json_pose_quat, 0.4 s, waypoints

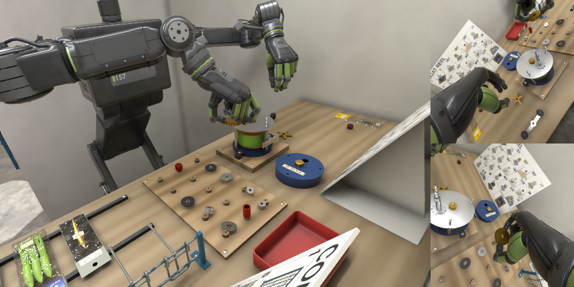R 549 21 159, 0 1 -100, 82 57 0, 22, tips 17 21 107, 17 71 108, 6 45 63, -10 42 56, -22 42 51. L 466 292 172, -1 0 -100, -91 42 1, 20, tips 15 -29 124, 24 -64 125, 6 -64 125, -10 -40 66, -21 -39 60. Base. Camera 919 -343 408, -67 55 -49, 66 75 -7
{"right": {"position": [0.549, 0.021, 0.159], "rotation": [0.002, -0.465, -0.885, -0.004], "gripper": 0.022, "thumb": [0.017, 0.021, 0.107], "index": [0.017, 0.071, 0.108], "middle": [0.006, 0.045, 0.063], "ring": [-0.010, 0.042, 0.056], "little": [-0.022, 0.042, 0.051]}, "left": {"position": [0.466, 0.292, 0.172], "rotation": [0.003, 0.540, -0.842, -0.002], "gripper": 0.020, "thumb": [0.015, -0.029, 0.124], "index": [0.024, -0.064, 0.125], "middle": [0.006, -0.064, 0.125], "ring": [-0.010, -0.040, 0.066], "little": [-0.021, -0.039, 0.060]}, "base": [0.000, 0.000, 0.000]}

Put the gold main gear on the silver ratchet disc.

{"right": {"position": [0.496, 0.101, 0.184], "rotation": [0.002, -0.439, -0.898, -0.003], "gripper": 0.007, "thumb": [0.017, 0.027, 0.105], "index": [0.018, 0.066, 0.106], "ring": [-0.011, 0.042, 0.056]}, "left": {"thumb": [0.014, -0.029, 0.124], "middle": [0.006, -0.065, 0.126], "ring": [-0.010, -0.040, 0.065]}}
